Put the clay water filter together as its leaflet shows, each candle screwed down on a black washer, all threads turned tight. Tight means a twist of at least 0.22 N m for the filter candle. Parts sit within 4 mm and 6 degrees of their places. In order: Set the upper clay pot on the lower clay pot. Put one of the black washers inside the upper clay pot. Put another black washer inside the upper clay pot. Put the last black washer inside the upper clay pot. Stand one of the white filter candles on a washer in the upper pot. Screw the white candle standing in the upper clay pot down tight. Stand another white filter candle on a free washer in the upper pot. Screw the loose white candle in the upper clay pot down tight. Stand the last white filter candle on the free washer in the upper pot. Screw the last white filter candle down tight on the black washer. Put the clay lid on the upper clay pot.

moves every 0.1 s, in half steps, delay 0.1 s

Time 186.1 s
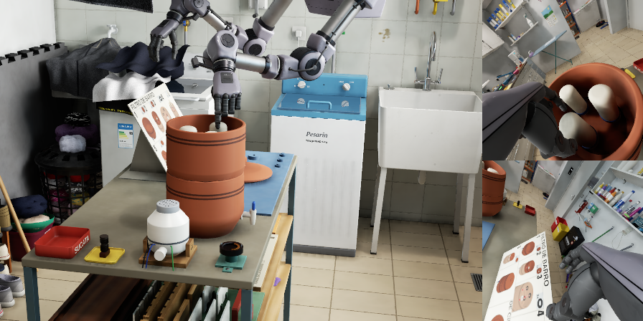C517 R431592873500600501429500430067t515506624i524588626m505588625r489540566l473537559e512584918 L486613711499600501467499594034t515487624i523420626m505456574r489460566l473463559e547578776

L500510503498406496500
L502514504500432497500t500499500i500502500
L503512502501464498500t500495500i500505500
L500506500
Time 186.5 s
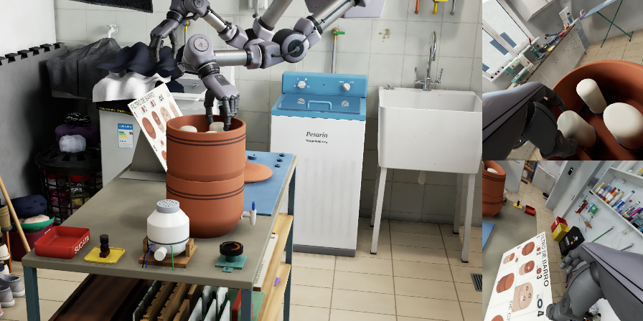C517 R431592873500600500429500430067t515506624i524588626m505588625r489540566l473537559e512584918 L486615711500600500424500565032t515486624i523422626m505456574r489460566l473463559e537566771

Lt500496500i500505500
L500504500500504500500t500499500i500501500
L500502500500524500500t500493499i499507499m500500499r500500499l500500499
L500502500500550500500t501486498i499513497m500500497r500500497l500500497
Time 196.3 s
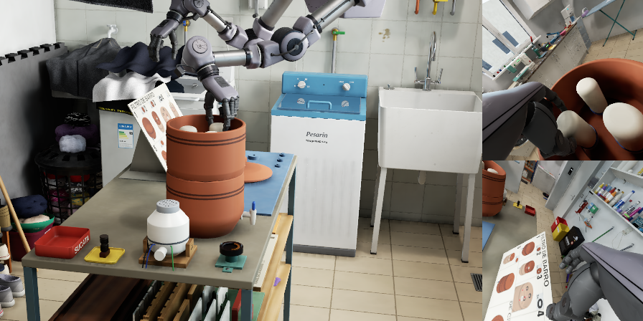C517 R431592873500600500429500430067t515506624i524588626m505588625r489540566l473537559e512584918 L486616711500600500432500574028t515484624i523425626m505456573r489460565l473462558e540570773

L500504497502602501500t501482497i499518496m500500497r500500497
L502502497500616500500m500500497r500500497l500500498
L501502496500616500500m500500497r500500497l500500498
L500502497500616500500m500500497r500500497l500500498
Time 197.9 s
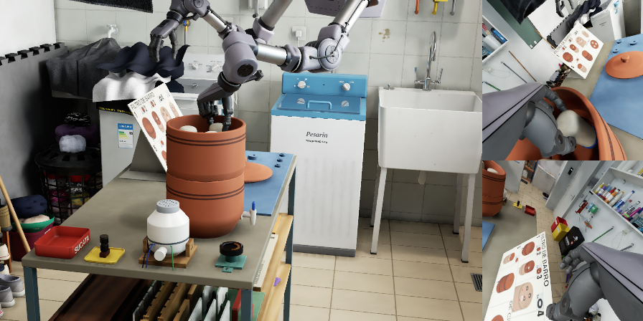C517 R431592873500600500429500430067t515506624i524588626m505588625r489540566l473537559e512584918 L484616710500600500563500423028t515483624i523426625m505455563r488457555l472460551e554565744

hold
hold
hold
Lt501491499i499509499
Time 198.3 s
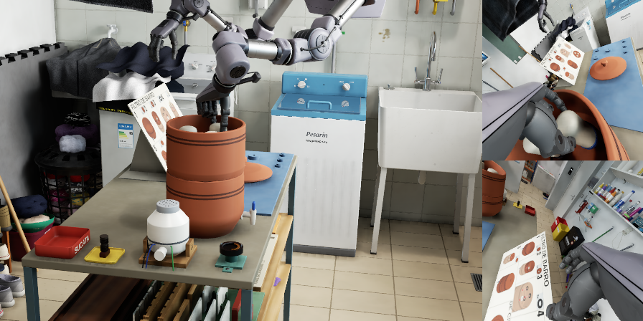C517 R431592873500600500429500430067t515506624i524588626m505588625r489540566l473537559e512584918 L484616710500600500554500416028t514483624i523426625m505455563r488457555l472460551e552563743

L500498500500496500500t501500500i500500501
L500492500500476500500t500501500i500499500
L501486498500450500500
L502486497498420499500t501500500i500499499
L502490497498398499500t500501500
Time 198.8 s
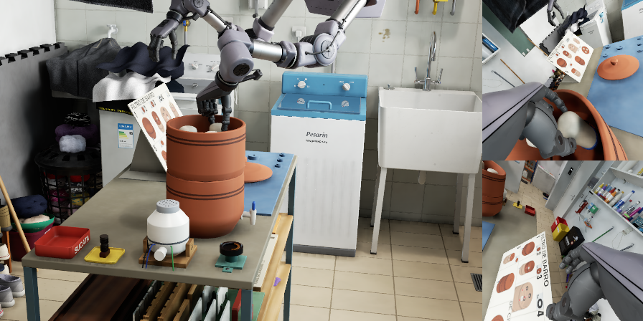C517 R431592873500600500429500430067t515506624i524588626m505588625r489540566l473537559e512584918 L484614710501600500574499433030t514485624i523424626m505455563r488457555l472460551e562573745

L503496500499386502500t500503500i500496500m500501502r500501502l500501501
L503500500499384502500t500502500m500501506r500501505l500501504
L504500501499384502500m500502507r500501505l501502505
L503500500499382502500m500501507r500501505l500501505
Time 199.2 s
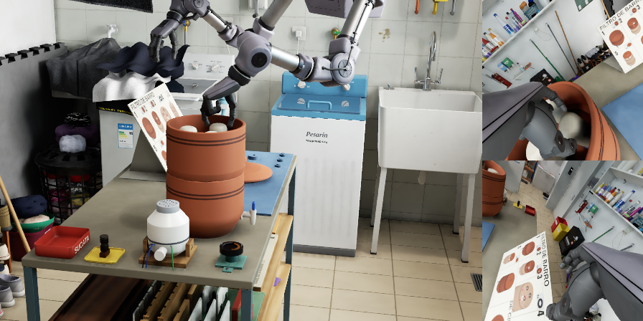C517 R431593873500600500429500430067t515506624i524588626m505588625r489540566l473537559e512584918 L485613710501600500600499498034t515487624i523421625m505456565r488458558l473461553e571583753

L503500500497384500500m500500505r500501505l500501504
L503500500498384499500m500499504r500501504l500500503
L502500504498386499500r500501503
L502500504497384498500
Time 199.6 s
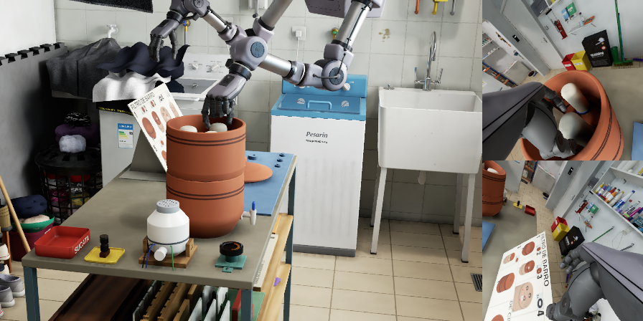C517 R431592873500600500429500430067t515506624i524588626m505588625r489540566l473537559e512584918 L486613710499600502558499581034t515487624i523420626m505457573r489459565l473462559e564588774

L501500506498384496500
L499498504498384496500
L498500503498382496500
L496504505500390497500
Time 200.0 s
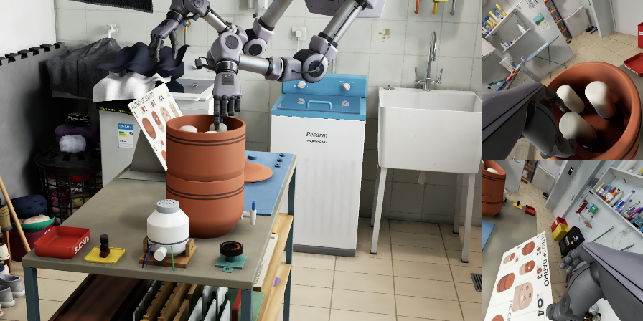C517 R431592873500600500429500430067t515506624i524588626m505588625r489540566l473537559e512584918 L486613711499600501477499597034t515487624i523420626m505456574r489460566l473462559e547578776

L499510504500406497500
L500512503500432497500t500498500i500502500
L502510501498462499500t500495500i499505500
L500504500
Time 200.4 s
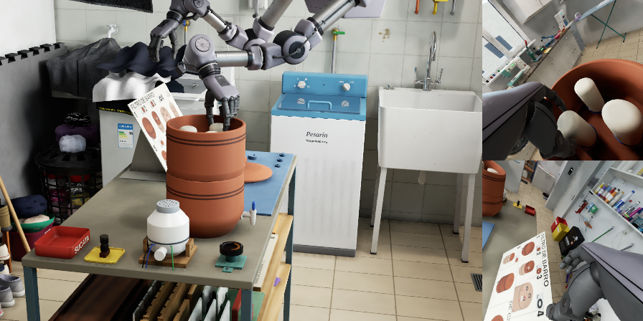C517 R431592873500600500429500430067t515506624i524588626m505588625r489540566l473537559e512584918 L486616711500600500425500566033t515486624i523421626m505456574r489460566l473462559e536565771

L500504500t500496500i499505500
L500504500501504498500i500503500
L501504498501524498500t501491499i499509499m500500498r500500498l500500499
L501504498500550500500t502484498i499515497m500500497r500500497l500500497
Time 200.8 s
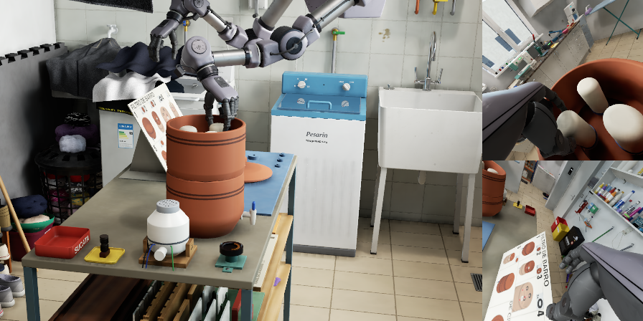C517 R431592873500600500429500430067t515506624i524588626m505588625r489540566l473537559e512584918 L486616711500600500426500567029t514484624i523424626m505456574r489460566l473462559e537567771

L501504498500580500500t502483497i499516496m500500497r500500497
L501504498500604500500t502481497i499518496m500500497r500500497l500500498
L502504497500616500500m500500497r500500497l500500498
L502502497500618500500m500500497r500500497l500500498
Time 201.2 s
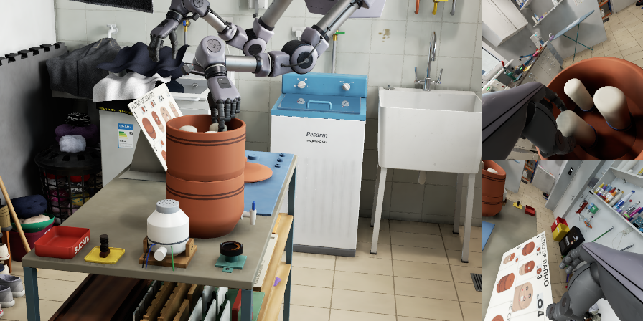C517 R431592873500600500429500430067t515506624i524588626m505588625r489540566l473537559e512584918 L486616711500600500468500595027t514483624i523426625m505456570r489460562l473462556e547578776

L500502497500618500500m500500497r500499497l500500498
L500504497499620502500
L500504497500618503500m500500497r500499498l500499498
L498502499502618501500
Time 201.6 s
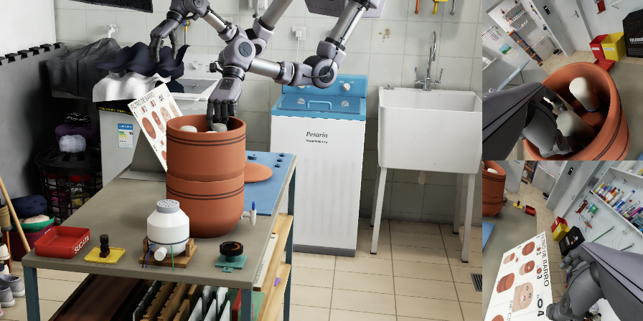C517 R431592873500600500429500430067t515506624i524588626m505588625r489540566l473537559e512584918 L486616710501600500560500580027t514483624i523426626m505456566r488459558l473462554e567589771

L498502499500618500500m500500497r500499498l500499498
L497504500500618500500
L497504500502618501500
L497502500502616501500m500499499r500499499l500499499
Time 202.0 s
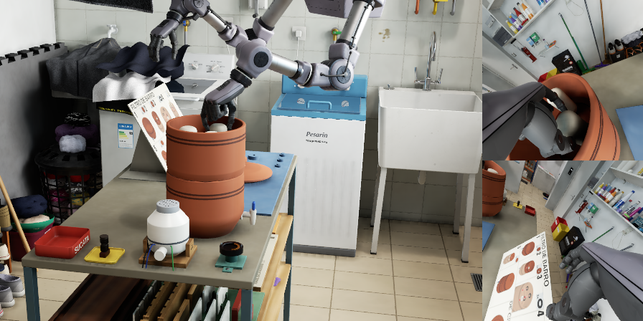C517 R431592873500600500429500430067t515506624i524588626m505588625r489540566l473537559e512584918 L485617710501600499600499508027t515483624i523426625m505456563r488458556l473461552e571584754

L499502502502620501500
L499502502502612501500
L499502502503592500500
L500502503503568500500
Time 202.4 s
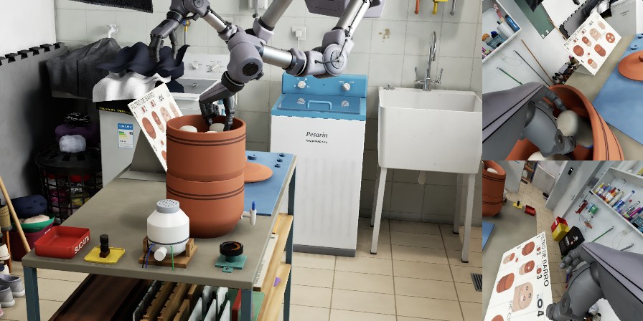C517 R431592873500600500429500430067t515506624i524588626m505588625r489540566l473537559e512584918 L484617710500600499572499431028t515483624i523426626m505455562r488457555l472460551e557568744

L500502503502538501500
hold
hold
hold
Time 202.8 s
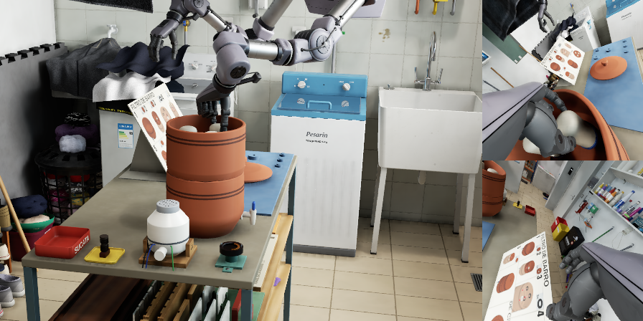C517 R431592873500600500429500430067t515506624i524588626m505588625r489540566l473537559e512584918 L484616710500600500555500416028t515483624i523426626m505455562r488457555l472460551e552563743

L500500500t501491499i500509499
L500498500500496500500t501500500i500501500
L500492500500476500500t500501500i500499500
L501486498500452500500
L502486497498420499500t501500500i500499500
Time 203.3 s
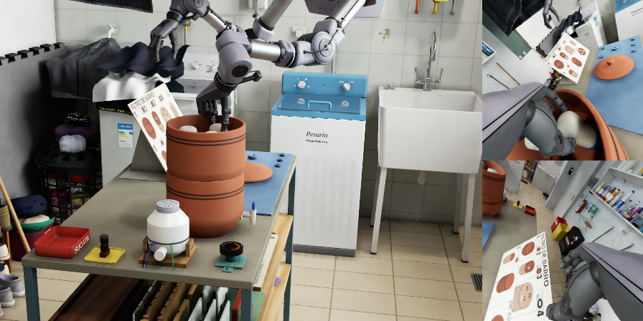C517 R431592873500600500429500430067t515506624i524588626m505588625r489540566l473537559e512584918 L484615710500600500569500428030t514485625i523424626m505455562r488457555l472460551e558569744

L502492497500398500500t500501500
L503498500500388500500t500504500i500496500m500501502r500501502l500501502
L503498500499384502500t500503500m500501506r500502506l500501504
L502500501499384502500m500500507r500503507l501502505
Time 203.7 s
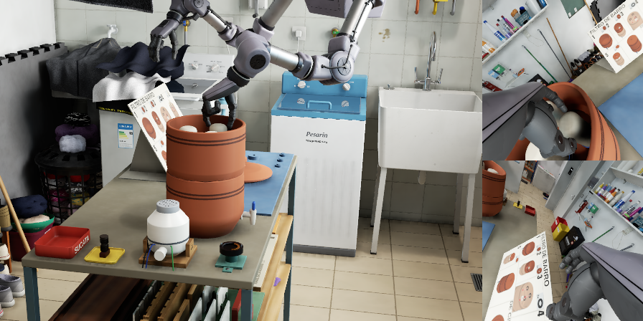C517 R431592873500600500429500430067t515506624i524588626m505588625r489540566l473537559e512584918 L485614710501600500600499499034t515487625i523421626m505456565r488458558l473461553e572584754

L504500501499386502500m500500506r500502506l500501505
L503500500497384500500m500500505r500501505l500501504
L503500502498384499500m500501504r500500503l500500503
L502500504498382499500t500499500
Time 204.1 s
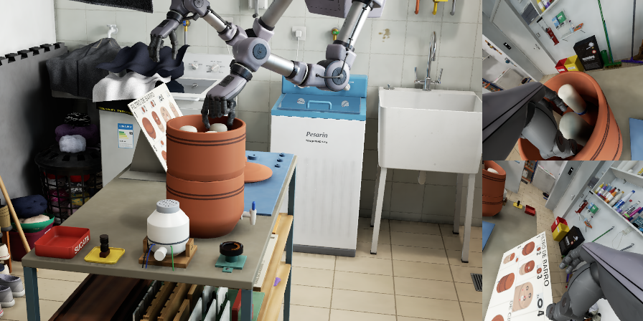C517 R431592873500600500429500430067t515506624i524588626m505588625r489540566l473537559e512584918 L486614710500600501575500566035t515488625i523420626m505456572r489460565l473462558e570589767

L500500503497382498500r500500501l500500501
L499500504498384496500m500500501
L499500504500386497500
L499502504500384497500
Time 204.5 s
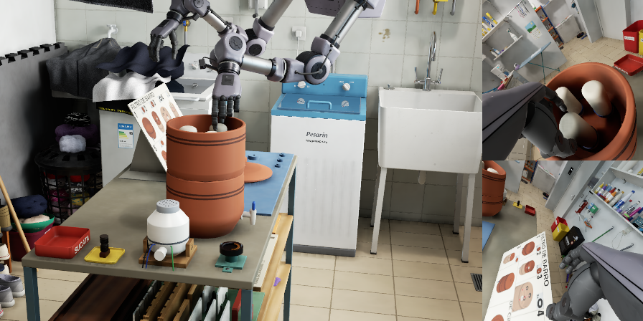C517 R431592873500600501429500430067t515506624i524588626m505588625r489540566l473537559e512584918 L486614710499600501498499600034t515487625i523420626m505457574r489460566l473462559e556585777

L498504506498386496500
L499508504498408496500
L500512503500434497500t500499500i500502500
L502512501501464498500t500496500i499505500
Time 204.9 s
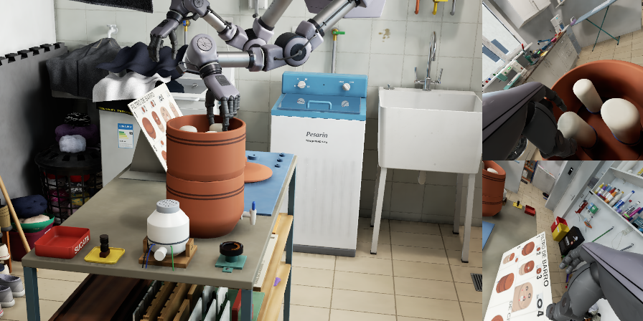C517 R431592873500600500429500430067t515506624i524588626m505588625r489540566l473537559e512584918 L486616711500600500428500569033t515487625i523420626m505457574r489460566l473462559e538567772

Lt500496500i499505500
L500502500t500496500i499506500
L500504500500504500500t501500500i500501500
L500504500500522500500t501490499i499511498m500500499r500500499l500500499
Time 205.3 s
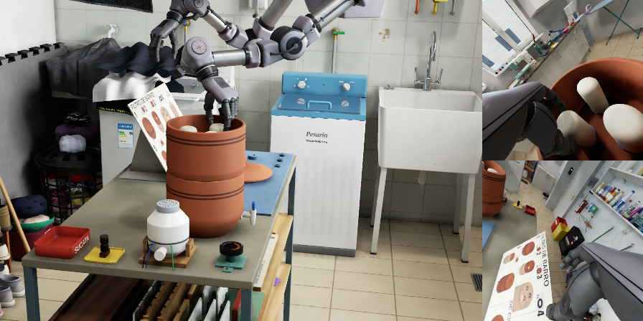C517 R431592873500600500429500430067t515506624i524588626m505588625r489540566l473537559e512584918 L486616711500600500424500565029t515485625i523425626m505457574r489460566l473462559e536565771

L502502501500546500500t502478496i499521495m500500497r500500497l500500497
L501502498500572500500t502471493i498528491
L501504498500594500500m500500497r500500497l500500498
L501504498500602500500t503470492i497530490m500500497r500500497l500500498
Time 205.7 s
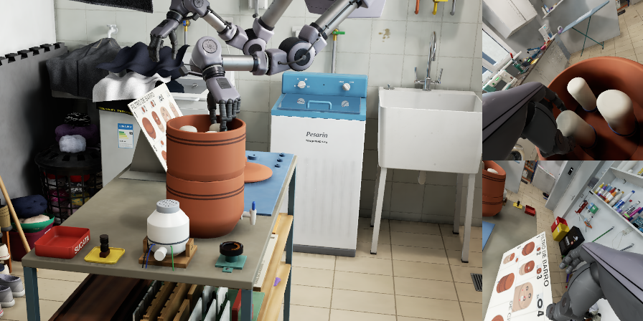C517 R431592873500600500429500430067t515506624i524588626m505588625r489540566l473537559e512584918 L486617711500600500455500589026t514483624i523426626m505457571r489460563l473462557e543574774

L502504497500608500500m500500497r500500497l500500498
L502504497500608500500m500500497r500500497l500500498
L501504498500604500500
L500504497500606500500t505471492m500500497r500499497l500499498
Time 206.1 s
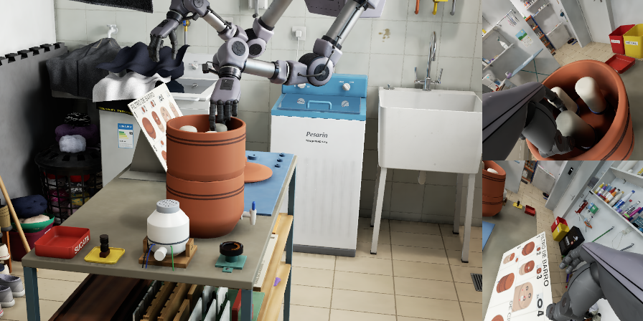C517 R431592873500600500429500430067t515506624i524588626m505588625r489540566l473537559e512584918 L486617710500600500539500592026t513482624i523426626m505457567r489460559l473462554e562588776

L500504497500606500500
L500506497500606500500m500500497l500499498
L498506499502608501500m500499498r500499499
L498506499502606501500
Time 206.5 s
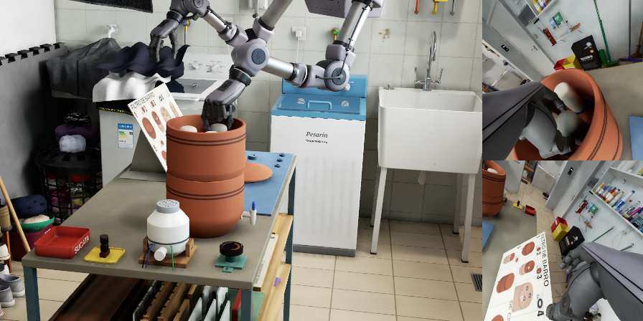C517 R431592873500600500429500430067t515506624i524588626m505588625r489540566l473537559e512584918 L485617710501600499588500547026t513483624i523427626m505457564r488459557l473461552e570589768

L500506500503606500500m500499499r500498499l500499499
L499506502501604498500
L499506502503602500500
L500506503503584500500
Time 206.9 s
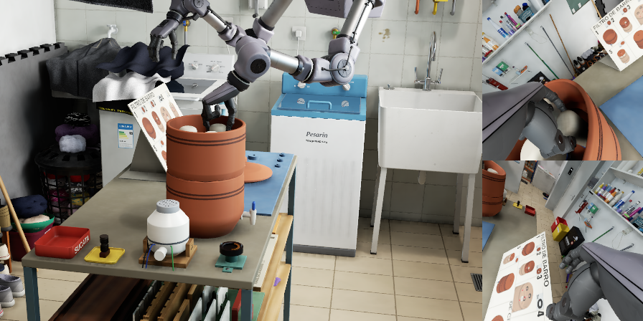C517 R431592873500600500429500430067t515506624i524588626m505588625r489540566l473537559e512584918 L484617710501600499594499465027t518483624i523427626m505455563r488457556l472460551e568579749

L502506504502564501500
L503506505503538500500t496470492i498529490l500499500
Lt493470492
hold
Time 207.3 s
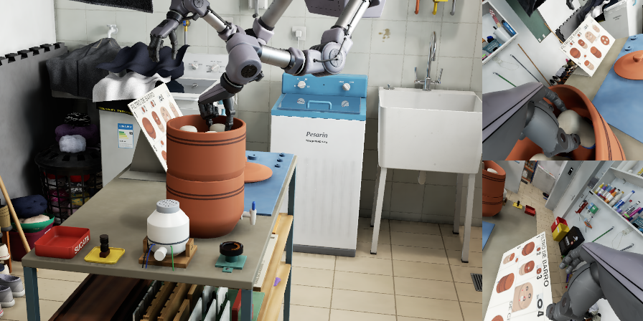C517 R431592873500600500429500430067t515506624i524588626m505588625r489540566l473537559e512584918 L484617710500600500580500440027t522483624i523427626m505455563r488457556l472460551e562573745

L502506501500504500500t492470492
hold
Lt496480496i499519495
L500504500t499495499i500505499
Lt500501500i500499500
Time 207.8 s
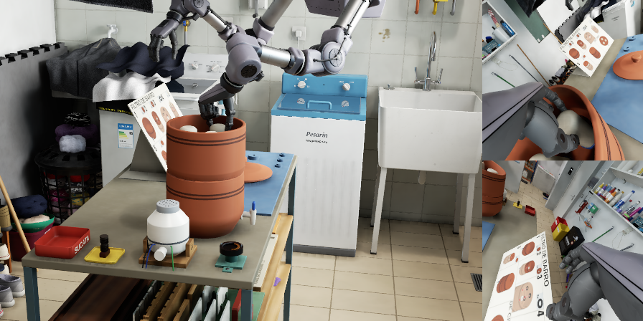C517 R431592873500600500429500430067t515506624i524588626m505588625r489540566l473537559e512584918 L485617710500600500580500440028t522484624i523426626m505455563r488457556l472459551e562573746

L500502500
L499492502t499501500
L500470500i500499500
L500446500t500503500i500497500
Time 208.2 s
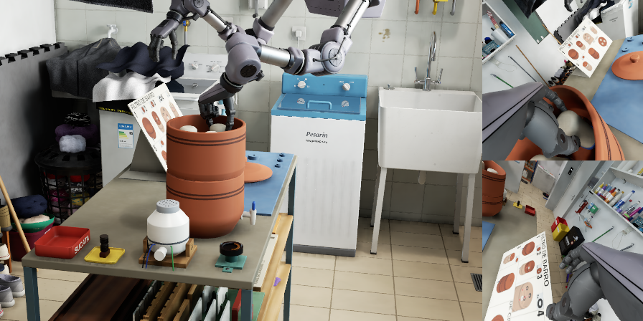C517 R431593873500600500429500430067t515506624i524588626m505588625r489540566l473537559e512584918 L485616710500600500579500439031t521486624i523424626m505455563r488457556l472459551e562573745

L500430500t498505500i501494500m500501504r500502504l500502503
L500426500t496503500m500501507r500501505l501502505
L500430500t495501500m500501507r500501505l501502506
L500444500m500500506r500501505l500501505
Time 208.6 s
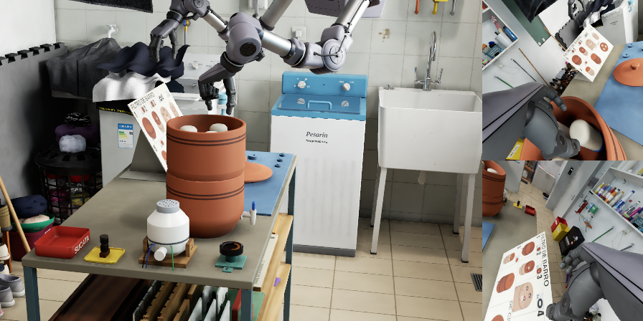C517 R431592873500600500429500430067t515506624i524588626m505588625r489540566l473537559e512584918 L484600710500600500579500439037t517490624i524419626m505457569r488458561l473462556e562570742

L500470500t498499500m500500504r500501505
Lm500500503r500501504l500500502
hold
hold
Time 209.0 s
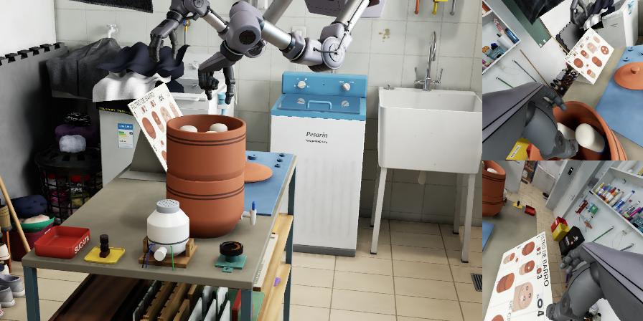C517 R431592873500600500429500430067t515506624i524588626m505588625r489540566l473537559e512584918 L484596710500600500579500439036t516489624i524419626m505457574r489460566l473462559e561569742

B500501502
B498506510
B496515523
B493524538
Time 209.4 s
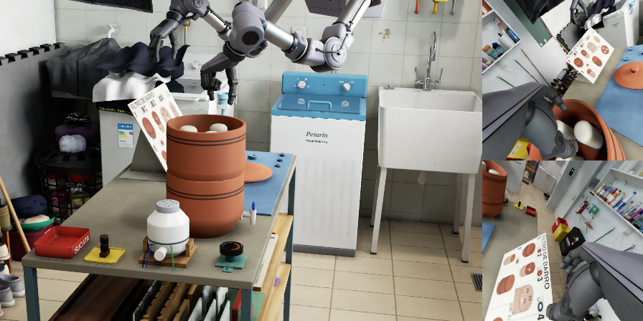C517 R432592866500600501431500428067t515506624i524588626m505588625r489540566l473537559e511584913 L490596705500600500581500441036t516489624i524419626m505457574r489460566l473462559e566569739

B490532551
B487538561
B486542569
B485544574
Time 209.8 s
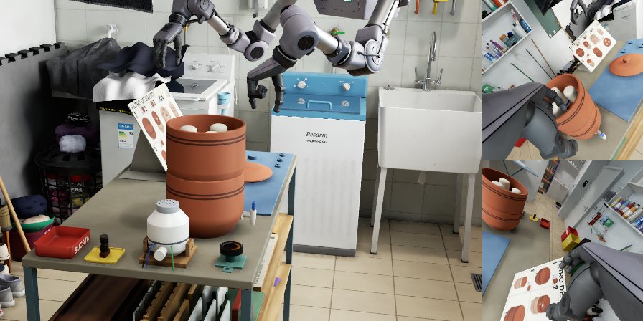C517 R440592833500600501442500418067t515506624i524588626m505588625r489540566l473537559e512584895 L522596682500600500589500454036t516489624i524419626m505457574r489460566l473462559e587569729

B485545574
B485544572
B486540565
B488535558
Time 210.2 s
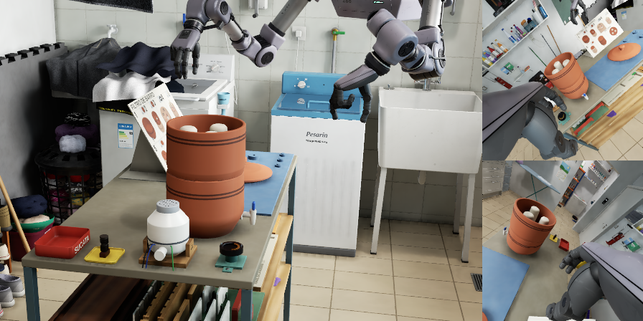C517 R465592782500600501464500407067t515506624i524588626m505588625r489540566l473537559e520584856 L580596656500600500597500476036t516489624i524419626m505457574r489460566l473462559e637569716

B491528546
B494520534
B496511519
hold
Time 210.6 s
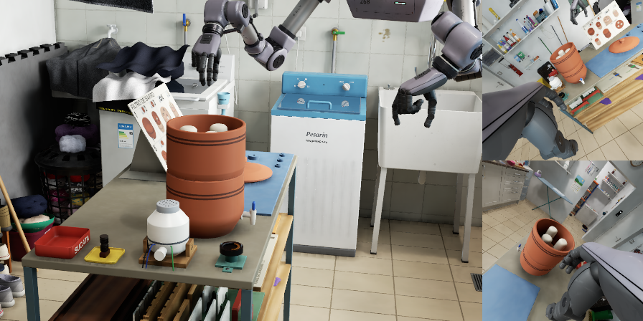C517 R479593763500600500474500404067t515506624i524588626m505588625r489540566l473537559e526584842 L608596649500600500599500487036t516489624i524419626m505457574r489460566l473462559e658569715

hold
hold
hold
hold
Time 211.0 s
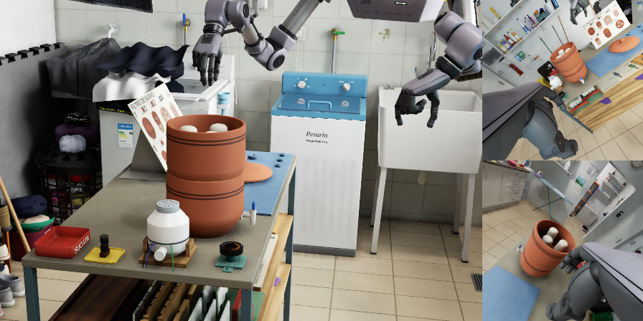C517 R479592763500600500474500404067t515506624i524588626m505588625r489540566l473537559e526584843 L607596650500600500599500486036t516489624i524419626m505457574r489460566l473462559e657569715

hold
R507532521499500502500t500504500i500498500m500497500
R512566543498502506500t500505500i500496500m500495500
R521588560498510506500i500496500
R523588561496518505500t500503500i500499500m500499500
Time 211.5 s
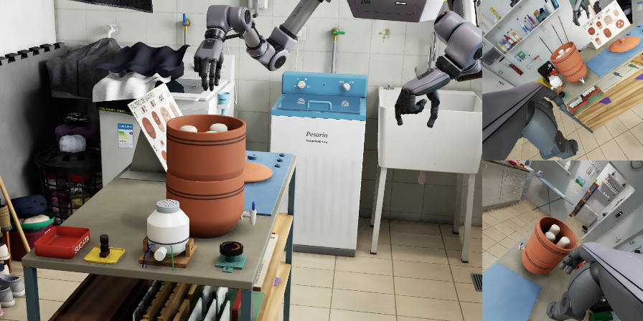C517 R480601769497600500472499404060t515510624i524585626m505584625r489540566l473537559e531586856 L607596650500600500599500486036t516489624i524419626m505457574r489460566l473462559e657569715

R525588563498526503500t500510500i500496500m500496500r500501499l500500499
R527588567498530503500t500500501i500500499m500499500r500500501l500501500
R529586566496532502500t500498500i500499500r500500501l500500501
R529584566497534500500l500500501
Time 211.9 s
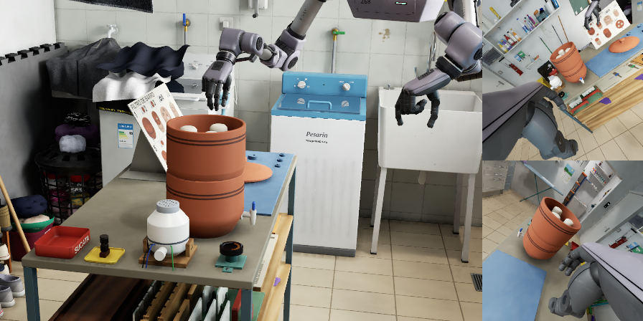C517 R485618781495600498457496410051t515516625i524582625m505581625r489540565l473538559e541588869 L607596649500600500599500486036t516489624i524419626m505457574r489460566l473462559e657569715

R529584566498534499500
R531582567500534497500
R534582570500536497500
R534580567500536497500
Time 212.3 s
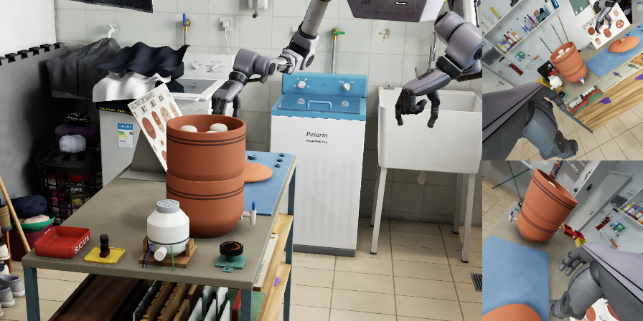C517 R492638797496600498433496426056t515512624i524582626m505582625r489540566l473538560e561589882 L607596649500600500599500486036t516489624i524419626m505457574r489460566l473462559e657569715

R535578568501536496500
R535574568502534494500
R533566562504526495500
R527554549502518497500
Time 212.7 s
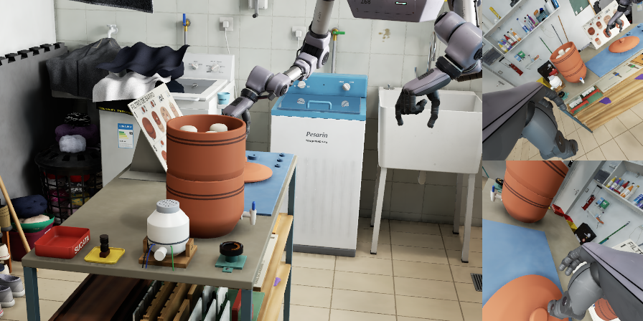C517 R500654812499600499416499445056t515512624i524582626m505582625r489540566l473538560e573588887 L607596649500600500599500486036t516489624i524419626m505457574r489460566l473462559e657569715

R515530530
hold
R500500500
hold
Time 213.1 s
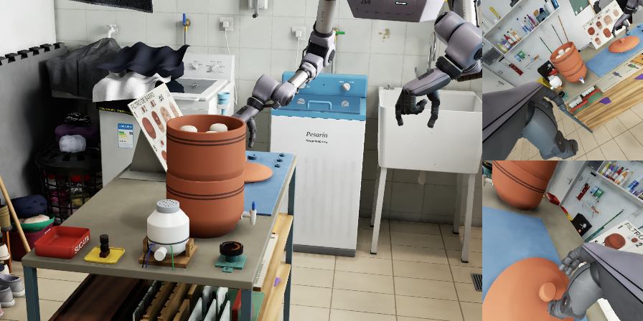C517 R502660817500600500413500450056t515512624i524582626m505582625r489540566l473538560e575587888 L607596649500600500599500486036t516489624i524419626m505457574r489460566l473462559e657569715

R500504500t500501500i500499500m500499500
R500524500
R502546497
R504552498
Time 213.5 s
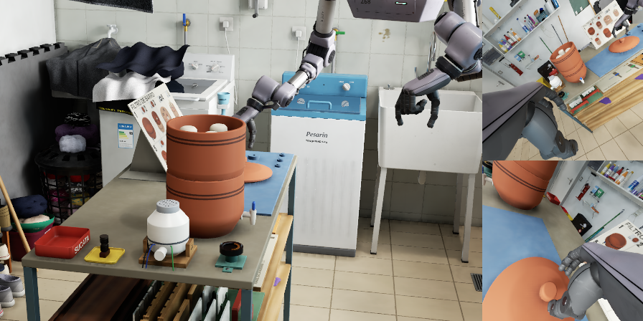C517 R503662817500600500413500450055t515512624i524582626m505582625r489540566l473538560e576588887 L607596650500600500599500486036t516489624i524419626m505457574r489460566l473462559e657569715

R501546498t500502500i500498500m500498500
R499536502t500505500i500495500m500495500
R500526500t500508500i499492500m500492500
R500514500t500510500i499490500m500490500
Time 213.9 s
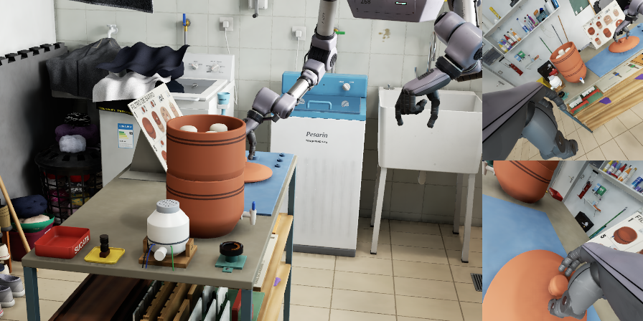C517 R503672817500600500413500450048t515515624i523578626m505578625r489540566l473538560e577591881 L607596649500600500599500486036t516489624i524419626m505457574r489460566l473462559e657569715

Rt500511500i499489500m500489500
Rt500510500i499489500m500489500
Ri499492500m500489500
Rt500501499i500498499m500499499
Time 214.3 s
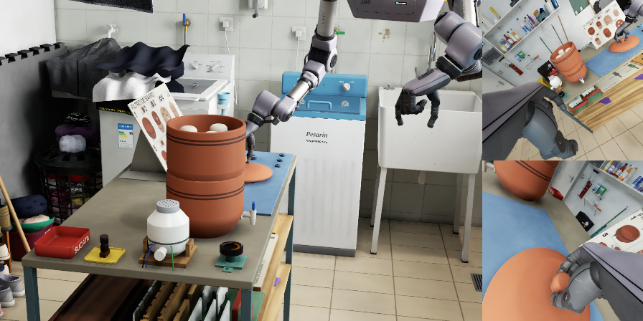C517 R503674817500600500413500450027t515525625i522567626m505566626r489540566l473538560e577591881 L607596649500600500599500486036t516489624i524419626m505457574r489460566l473462559e657569715

Rt502515495i499492497m500495496r500500498l500500498
R499500502t503530490i499486495m500489494r500500497
Rt504537485i498480493m500483492r500500497l500500497
Rr500500497
